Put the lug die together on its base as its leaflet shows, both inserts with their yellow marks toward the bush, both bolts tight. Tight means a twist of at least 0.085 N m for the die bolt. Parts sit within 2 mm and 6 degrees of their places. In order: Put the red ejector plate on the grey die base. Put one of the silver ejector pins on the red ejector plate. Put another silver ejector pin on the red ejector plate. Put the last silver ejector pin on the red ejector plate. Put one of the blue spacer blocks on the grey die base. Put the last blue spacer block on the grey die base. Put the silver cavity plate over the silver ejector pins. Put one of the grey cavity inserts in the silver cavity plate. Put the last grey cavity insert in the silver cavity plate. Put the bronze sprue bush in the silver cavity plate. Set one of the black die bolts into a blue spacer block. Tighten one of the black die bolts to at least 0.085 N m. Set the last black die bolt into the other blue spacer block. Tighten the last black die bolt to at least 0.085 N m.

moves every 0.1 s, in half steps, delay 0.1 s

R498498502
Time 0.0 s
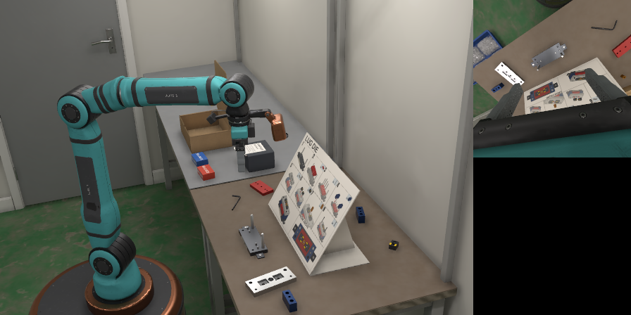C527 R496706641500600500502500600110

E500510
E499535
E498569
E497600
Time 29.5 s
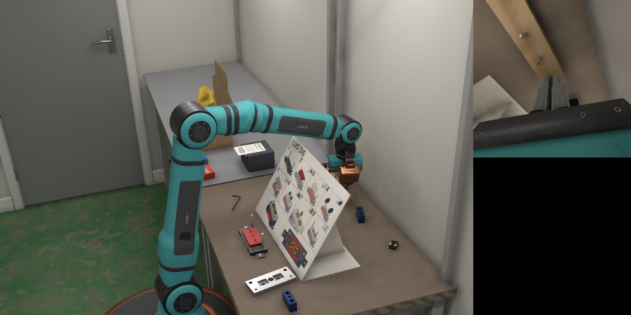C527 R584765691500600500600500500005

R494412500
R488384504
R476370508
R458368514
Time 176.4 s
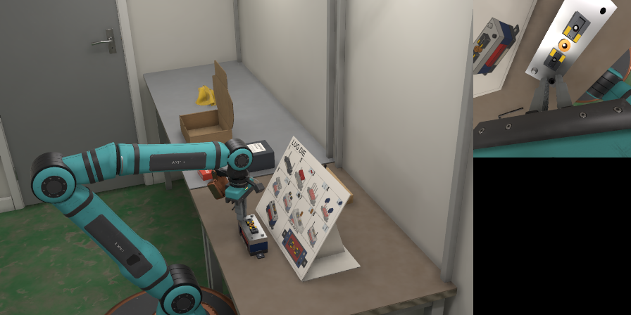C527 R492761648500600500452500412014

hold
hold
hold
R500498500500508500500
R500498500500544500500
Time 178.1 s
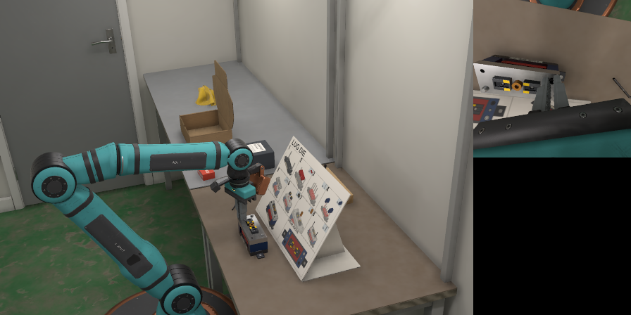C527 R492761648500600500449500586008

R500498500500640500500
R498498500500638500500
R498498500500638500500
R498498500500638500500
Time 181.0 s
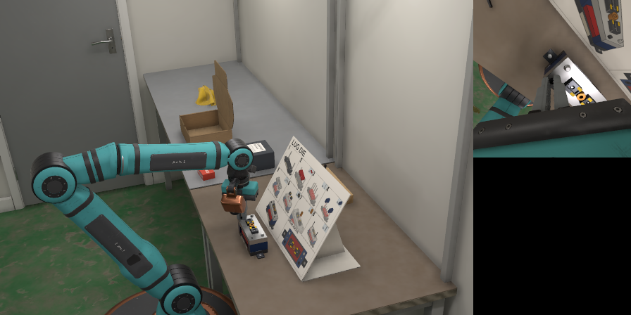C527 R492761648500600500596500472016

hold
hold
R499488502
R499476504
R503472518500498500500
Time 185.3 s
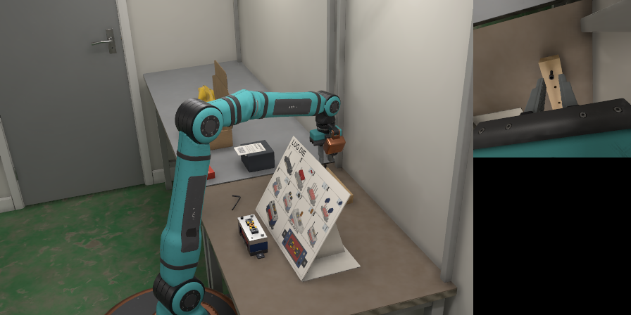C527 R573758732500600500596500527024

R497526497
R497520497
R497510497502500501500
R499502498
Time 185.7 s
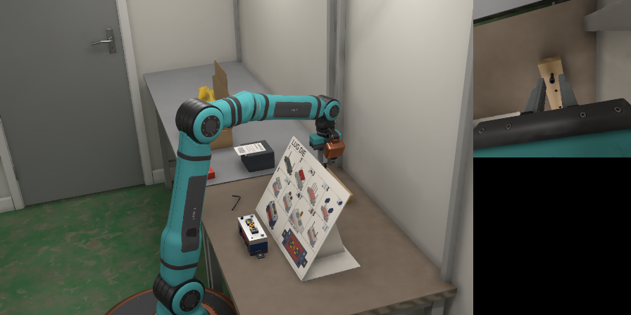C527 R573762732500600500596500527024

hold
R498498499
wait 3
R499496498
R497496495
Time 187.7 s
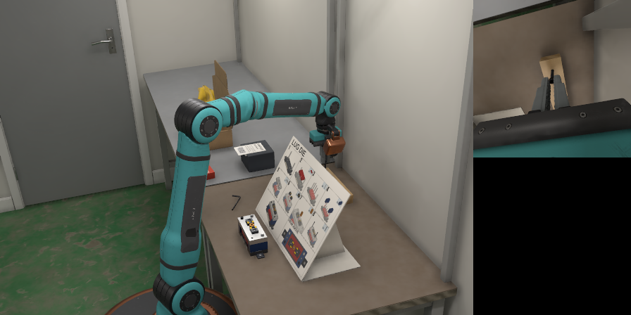C527 R572757731500600500596500528008

R455412476500448500500
R436410464500432500500
R423412456500422500500
R415414450500418500500
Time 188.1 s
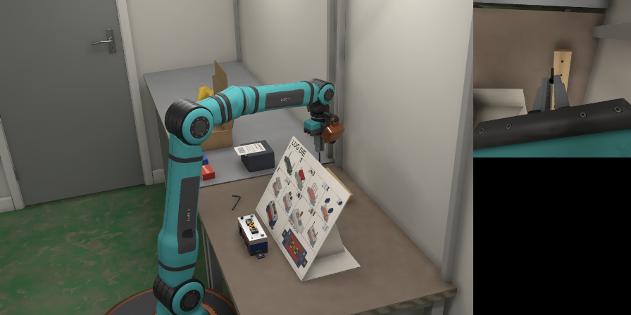C527 R565743727500600500583500555008

R413418447500416500500
R410422444500416500500
R408426441498416501500
R407430438500416500500
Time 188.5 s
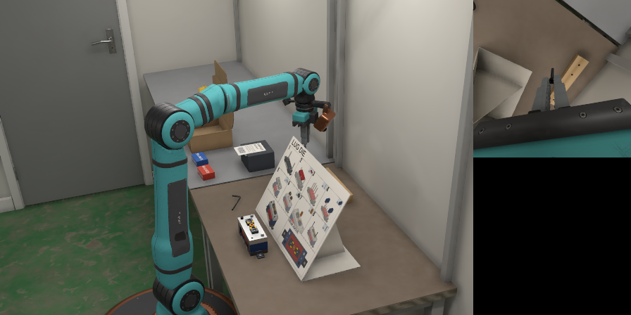C527 R551730719500600500548500588008

R407436433500416500500
R407446427500416500500
R407452422500416500500
R408464414500416500500
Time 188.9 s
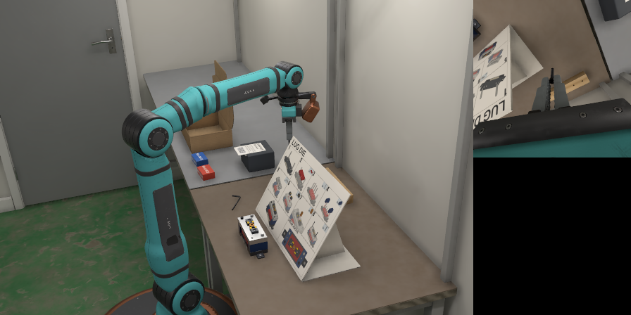C527 R536720708500600500501500600008

R410474409500416500500
R416488402500416502500
R423498397498418501500
R430510392500418500500
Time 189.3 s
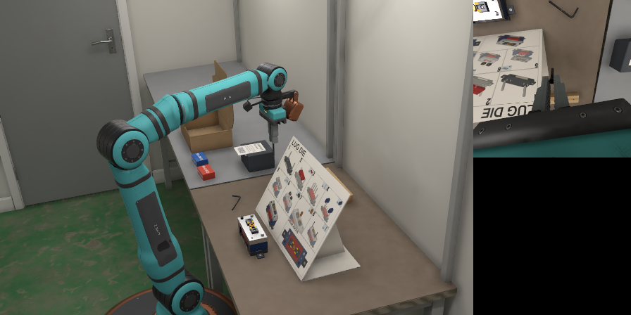C527 R523716695500600500460500592008

R435518389500416500500
R444526386500416500500
R451534387499416499500
R458540386497416500500
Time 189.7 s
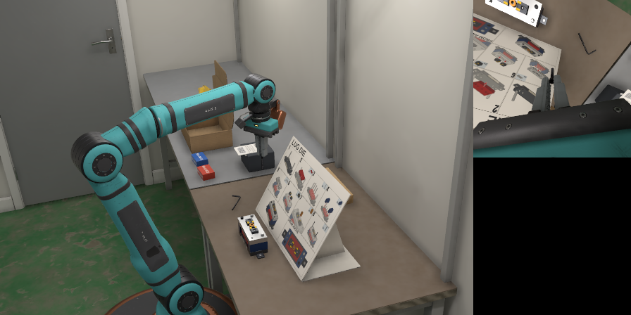C527 R511719675500600501418500558008

R462542385497416499500
R467544385498416501500
R472548385500416500500
R476550384498416500500
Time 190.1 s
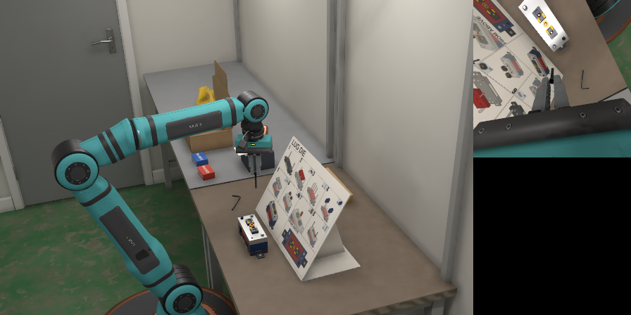C527 R506726658500600501402500519008

R479550385498416498500
R481552385498416498500
R482554387498418500500
R485552393498422499500
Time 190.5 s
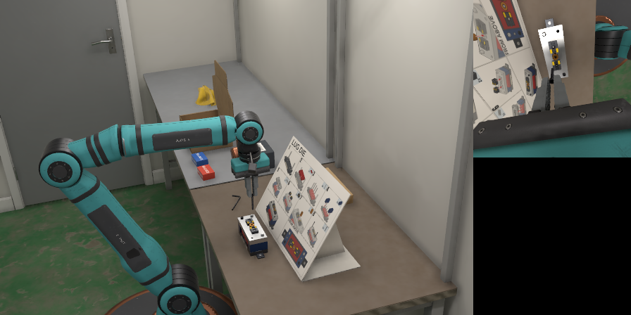C527 R501736636500600502406501465008

R488548405496430498500
R492540430496448500500
R496532455497466500500
R498518477
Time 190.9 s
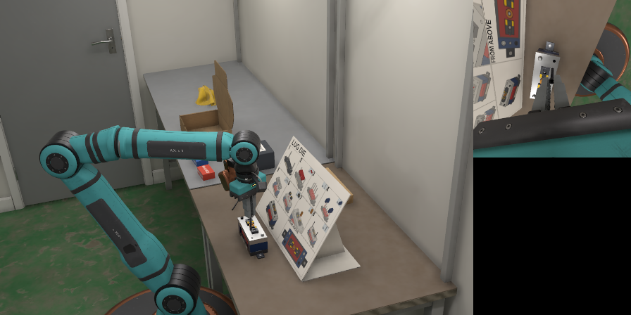C527 R499743622500600501426501433008

hold
R500502497
hold
hold
hold
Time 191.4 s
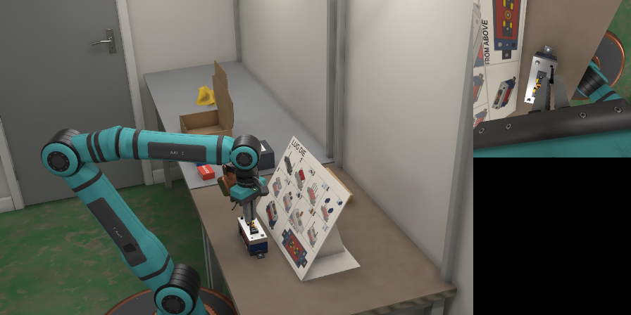C527 R499745620500600501429500429008

hold
R501500501
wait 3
R500500500
R501502499
R504506499
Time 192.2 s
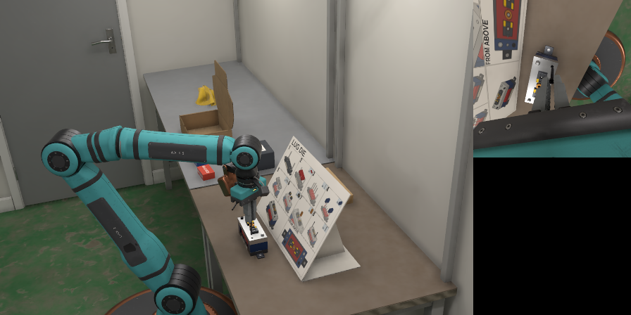C527 R500746620500600501429500430008

R503508500
R501510499
R500512500
R500512500
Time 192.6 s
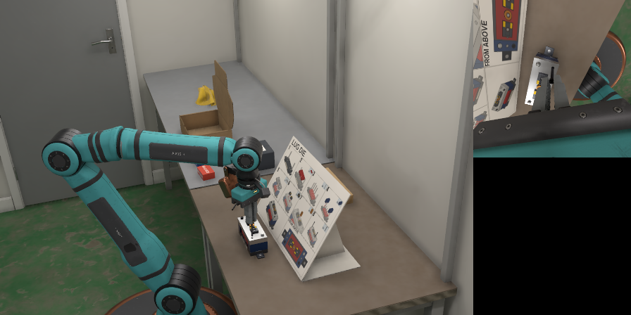C527 R500747620500600501429500430008

R500514500
R500514500
R499514499
R499512499
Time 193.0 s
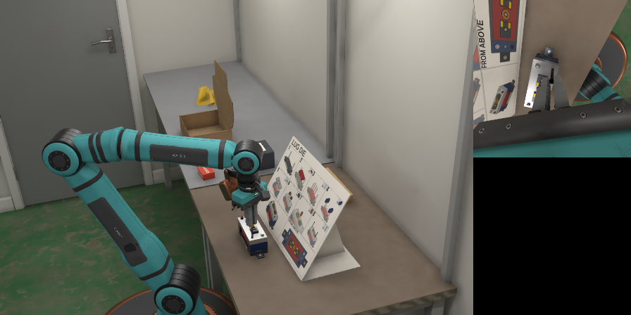C527 R500750620500600501429500430008

R500512500
R500512500
R500514500
R499514501
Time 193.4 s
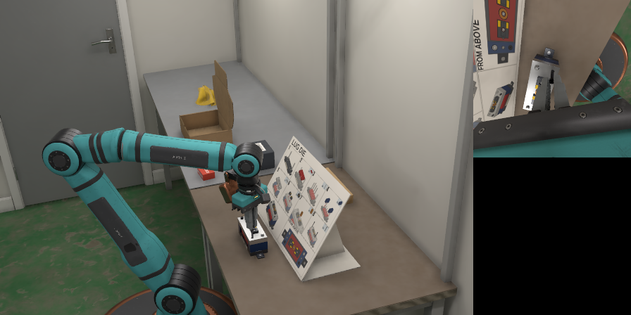C527 R500752620500600501429500430008

R499514501
R500512500
R499512499
R499514499
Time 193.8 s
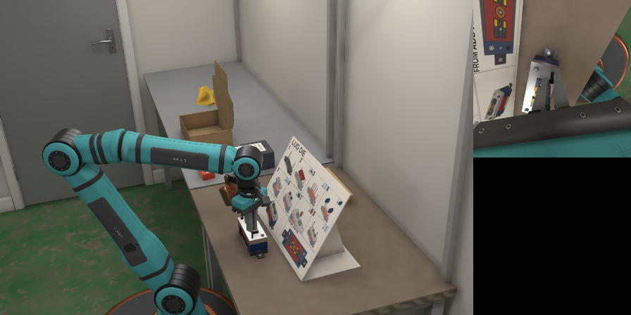C527 R500754620500600501429500430008

R500514500
R500514500
R500512500
R500512500
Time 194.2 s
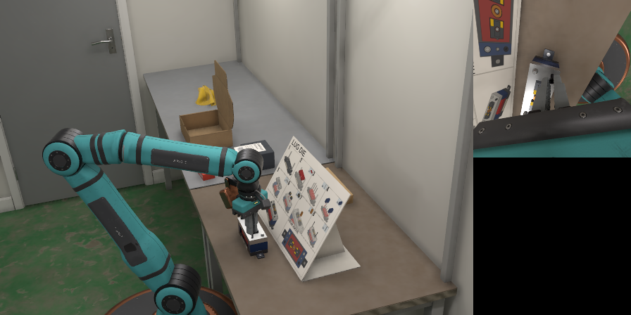C527 R500757620500600501429500430008

R500512500
R500514500
R500514500
R500514500
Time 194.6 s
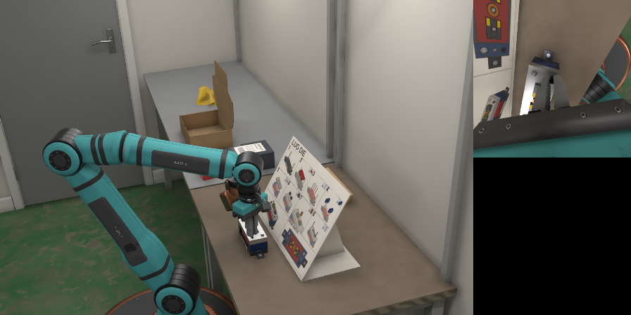C527 R500759620500600501429500430008

hold
hold
hold
R501500501499542499500
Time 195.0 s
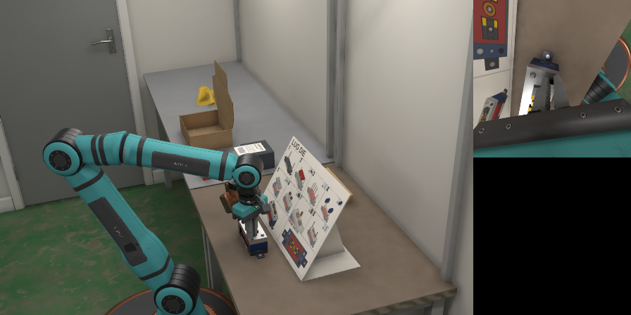C527 R500761620499600501429500430008

R501500501499586499500
R501500501500618500500
R502500501501630498500
R502500501501634498500
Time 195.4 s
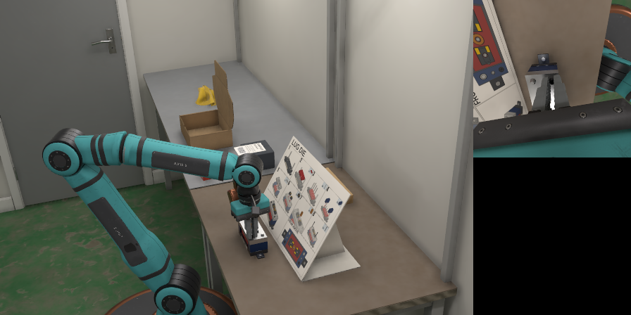C527 R500761620500600500405500468008

R501500502500634498500
R502500502500636498500
R502500502500636498500
R503500501499636498500
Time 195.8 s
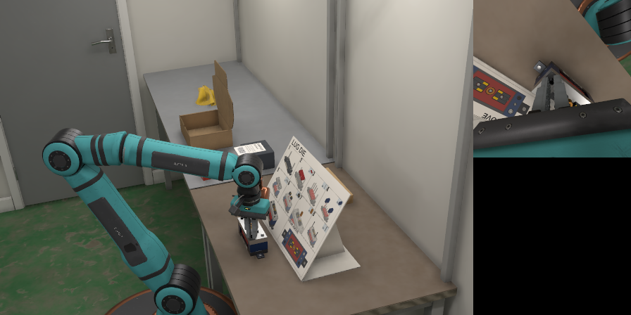C527 R500761620500600500410500544008

R501500502501634497500
R501500501500634497500
R502500501500634497500
R502500501500636500500
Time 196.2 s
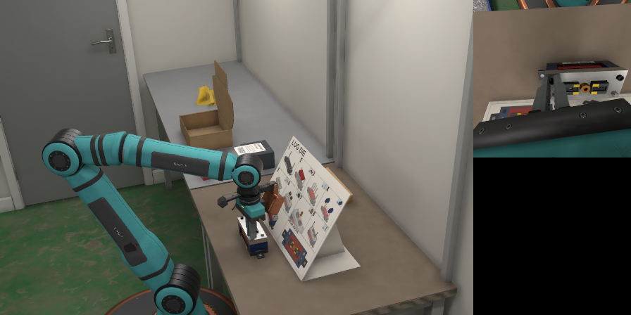C527 R500761620500600500466500594008

R502500501500636500500
R502500502500636500500
R502500502500634500500
R503500501500634500500
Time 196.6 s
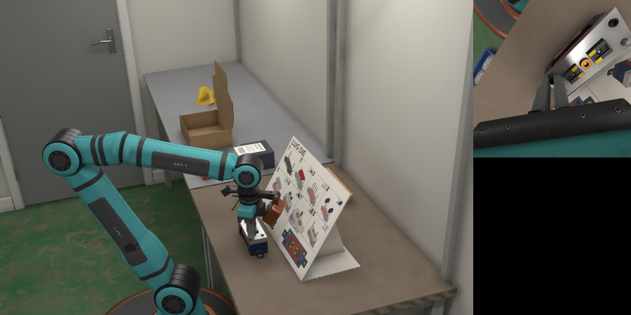C527 R500761620500600500541500591008

R501500502500634500500
R501500502499636498500
R502500501498636499500
R502500501500636500500
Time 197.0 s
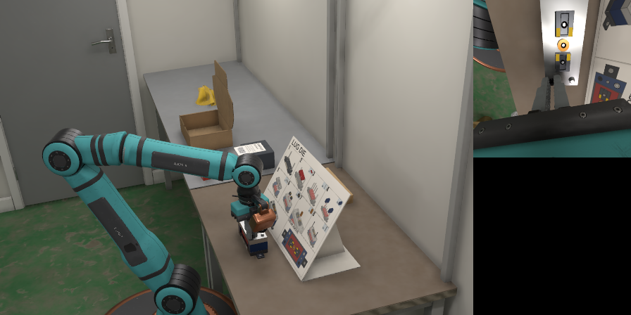C527 R500761620500600500593500536008

R502500501500634500500
R502500502500634500500
R502500502500634500500
R501498502500636500500
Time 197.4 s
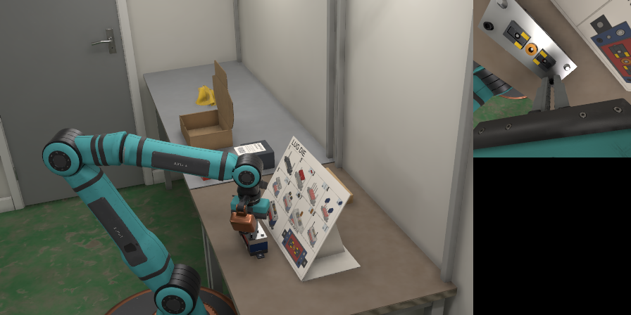C527 R500761620500600499592500461008

R501498502502636499500
R501498502502636499500
R502498501501628498500
R502498501500592500500
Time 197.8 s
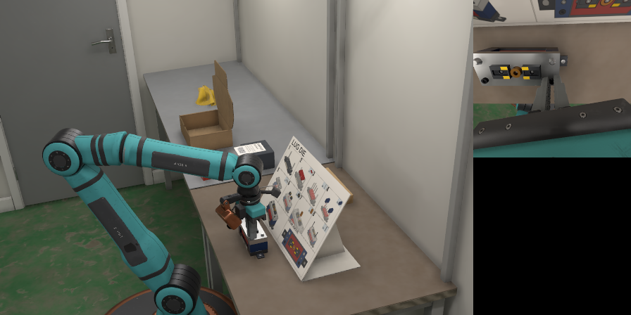C527 R500761620500600500539500408008

hold
R502498502500520500500
hold
hold
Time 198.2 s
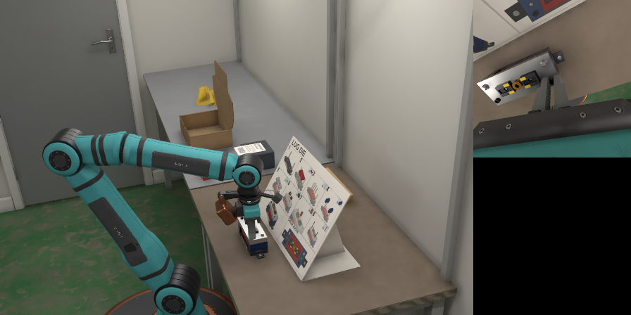C527 R500761620499600500509500400008

hold
hold
R500498500
hold
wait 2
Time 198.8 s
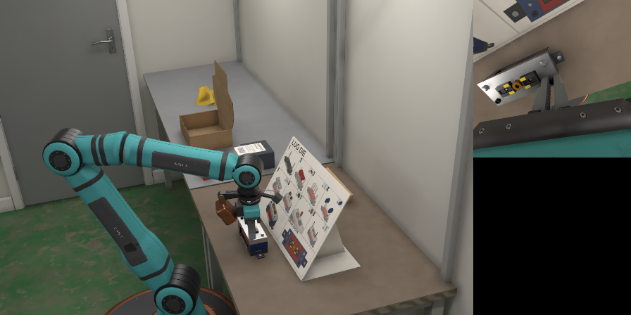C527 R500761620499600500508500400008

R500498500500500500510
R500498500500500500506
hold
hold
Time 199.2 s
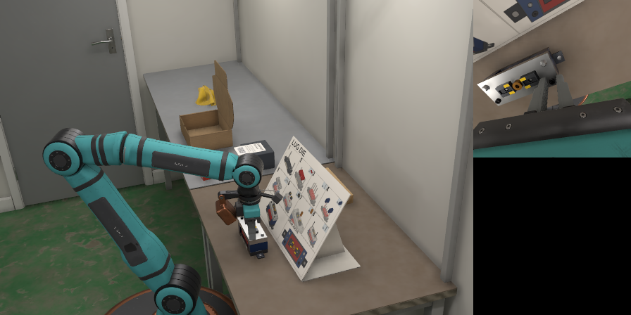C527 R500761620499600500508500400014

R500496500500494500500
R500490500500480500500
R500486500500456500500
R500488500502418500500
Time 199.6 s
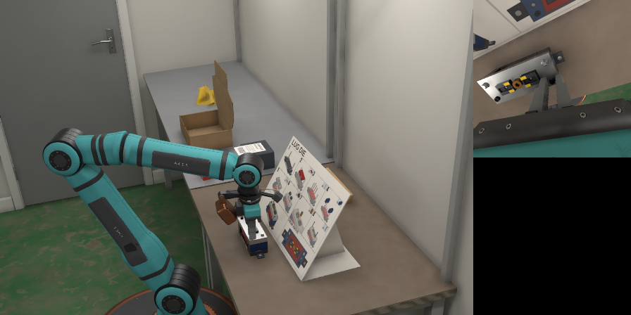C527 R500760620499600500514500401014

R498494500502386500500
R500498500500368500500
R500498500500360500500
R500498500500358500500
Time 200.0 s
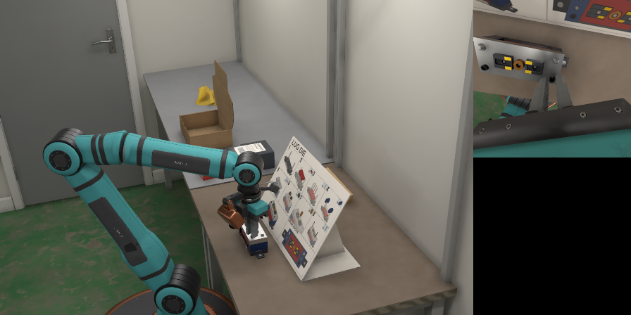C527 R500759620499600500570501429014

R500498500500356500500
R498500501502356499500
R498500501499356498500
R498500500500356498500
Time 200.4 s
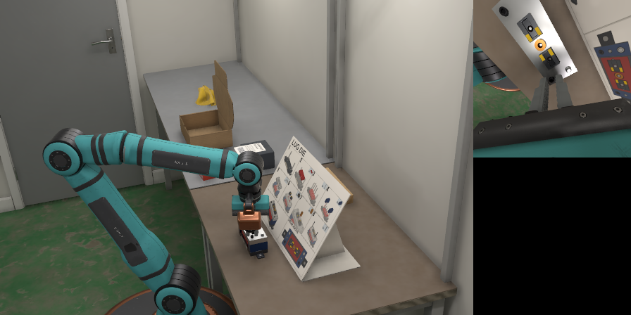C527 R500759620499600500600501503014

R500498500500356498500
R501498498500356500500
R501498498500356500500
R499500499500356500500
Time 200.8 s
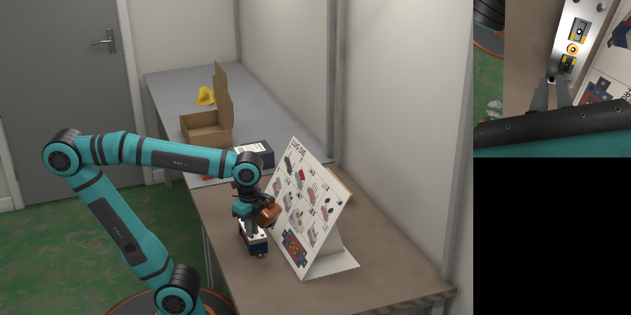C527 R500759620500600499565500576014

R498500501500356500500
R498498501500358500500
R500498500500358500500
R500498500500356500500
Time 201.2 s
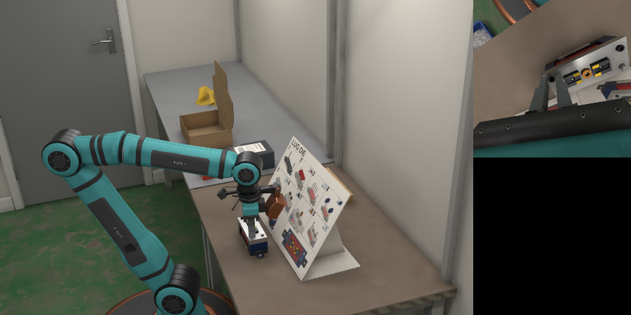C527 R500759620500600499488501599014

R500500500502356500500
R500500500502356501500
R500498500500356500500
R500498500500356500500
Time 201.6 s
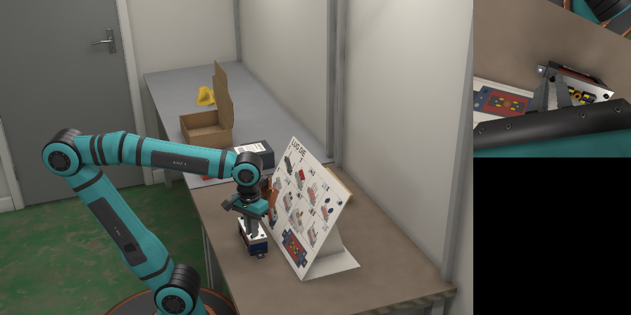C527 R500759620500600500418500558014

R499498498500356500500
R499500498500358500500
R500502500500368500500
R500510500500398500500
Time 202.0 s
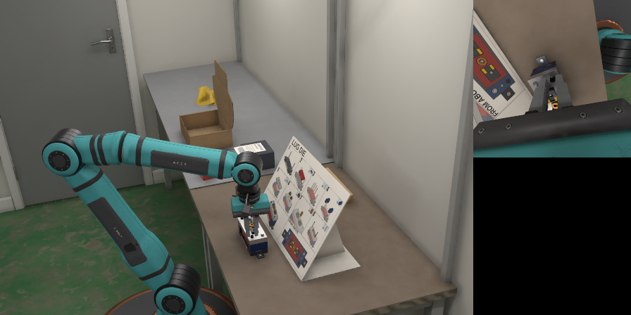C527 R500759620501600500402501479014

R500514500499432502500
R498512499499464502500
hold
hold
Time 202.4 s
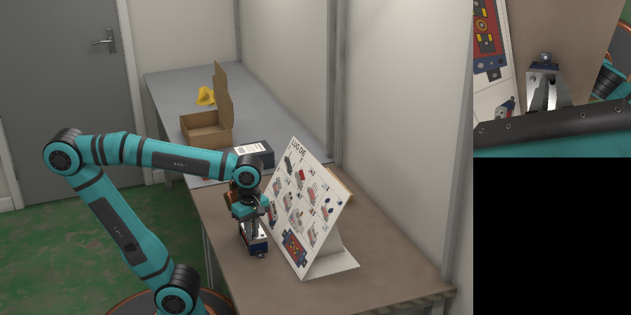C527 R500761620500600500418500443014

hold
hold
R500500500500500500486
hold
hold
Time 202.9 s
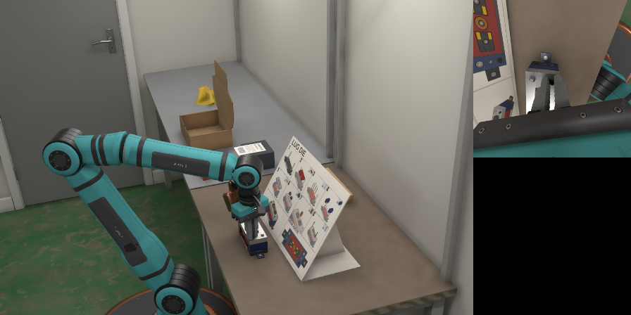C527 R500761620500600500418500443009

hold
R500498500500518500500
R500498500500558500500
R500498500500600500500
R500498500501626498500
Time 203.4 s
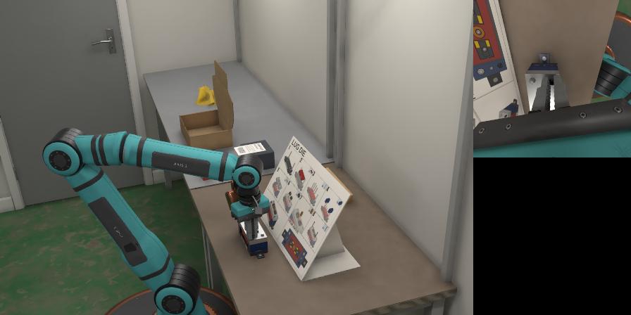C527 R500761620500600500409500458008

R500498500501636498500
R500498500500638500500
R500498500500638500500
R500498500500638500500
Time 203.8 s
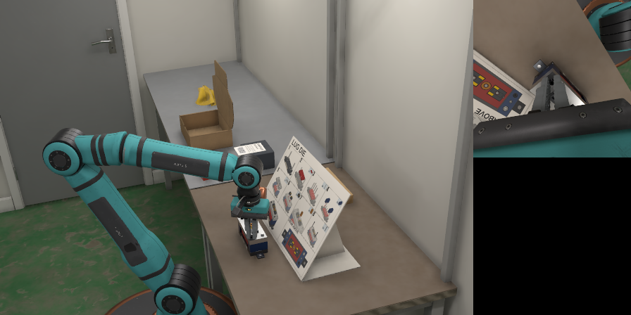C527 R500761620500600500406500534008

R500498500499640498500
R500498500499640498500
R500498500499640499500
R500498500500640500500
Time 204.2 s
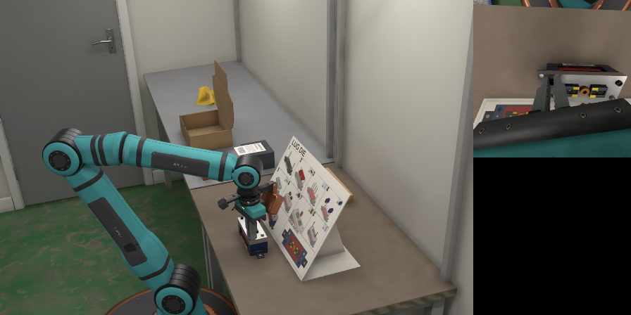C527 R500761620500600500459500591008

R500498500500640500500
R502498500498640500500
R502498500498638500500
R502498499500638500500
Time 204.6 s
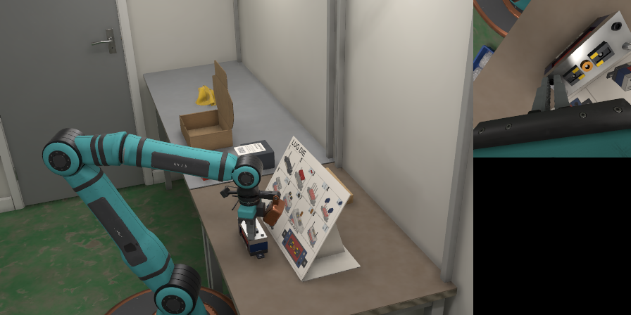C527 R500761620500600500538500593008

R502498499500640500500
R500498500500640500500
R500498500500640500500
R500498500500640500500
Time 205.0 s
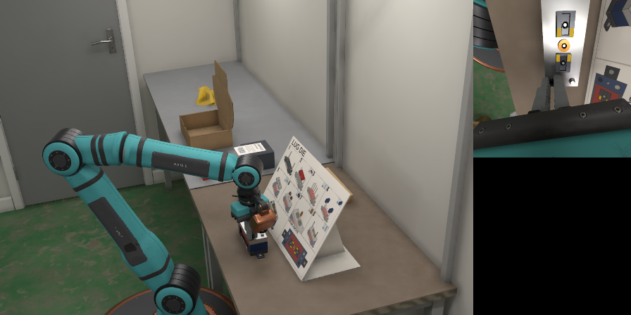C527 R500761620500600500589500546008

R500498500500640500500
R500498500500638500500
R500498500500638500500
R500498500500640500500
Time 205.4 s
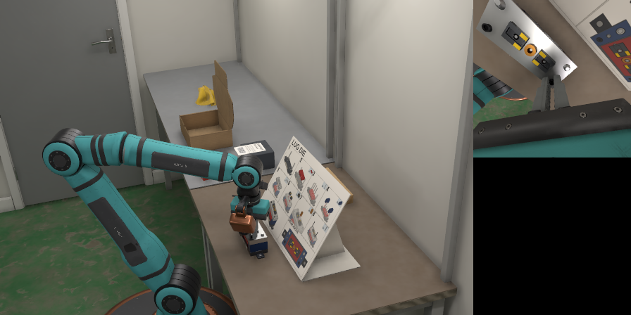C527 R500761620500600500591500459008

R500498500500640500500
R500498500501640502500
R500498500502622501500
R500498500500582500500
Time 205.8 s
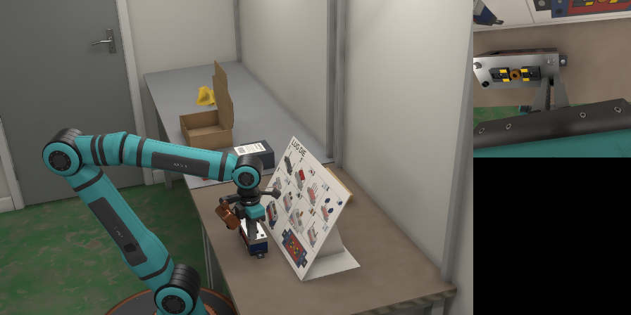C527 R500761620500600500534500406008

hold
hold
hold
hold
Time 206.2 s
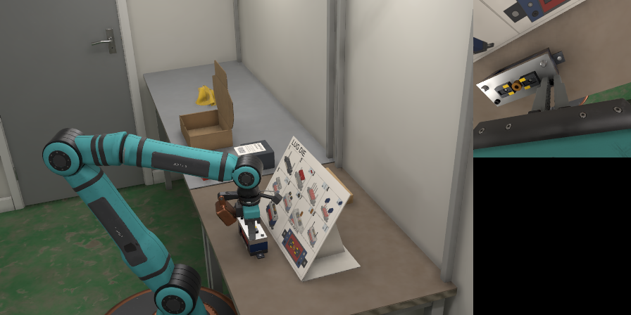C527 R500761620500600500508500400008

R500498500500500500510
R500498500500500500506
hold
hold
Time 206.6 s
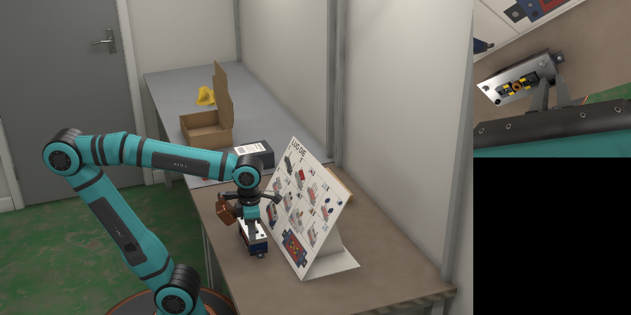C527 R500761620500600500508500400014

hold
R500492500500488500500
R500484500500472500500
R500482500500436500500
R498488500500402500500
R498494500500374500500
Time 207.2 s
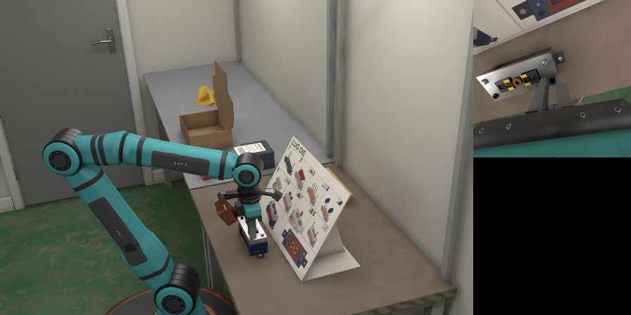C527 R500759620500600500523500403014

R498498499500362500500
R500498500500358500500
R500500500500356500500
R500500500500356500500
